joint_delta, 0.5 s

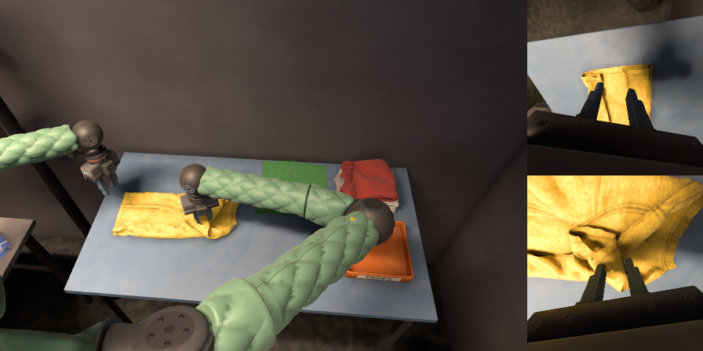R joints 63 59 -81 122 70 -85 53, 614 -261 50, 0 0 -100, 17 -98 0, 31. L joints 86 30 -98 97 97 -83 -58, 738 33 115, -22 -3 -97, 81 -56 -16, 36. Torso joints 687. Base. Camera -86 -366 1097, 63 -9 -77, -15 -99 -1

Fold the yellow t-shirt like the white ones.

R494498497497492504500500 B500500500
